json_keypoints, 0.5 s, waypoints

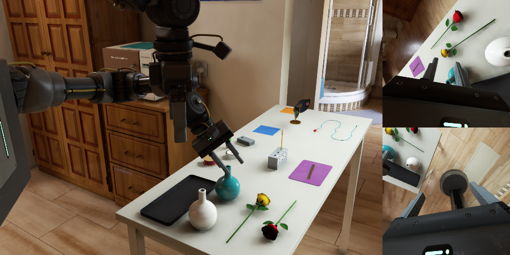R 455 50 386, 0 0 -100, 0 -100 0, 110. L 624 319 152, 57 -16 -80, -81 1 -58, 40. Camera 414 -565 613, 10 93 -36, 99 -12 -3
{"right": {"points": [454.6, 50.6, 506.4, 454.7, 115.5, 386.3, 454.7, -14.5, 386.5]}, "left": {"points": [555.5, 337.8, 249.0, 599.9, 319.1, 135.2, 648.4, 318.6, 169.8]}}

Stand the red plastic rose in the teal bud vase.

{"right": {"points": [454.4, 50.7, 506.3, 454.3, 115.6, 386.2, 454.4, -14.4, 386.3]}, "left": {"points": [681.3, 246.9, 208.8, 700.8, 264.5, 87.9, 748.7, 234.1, 105.9]}}
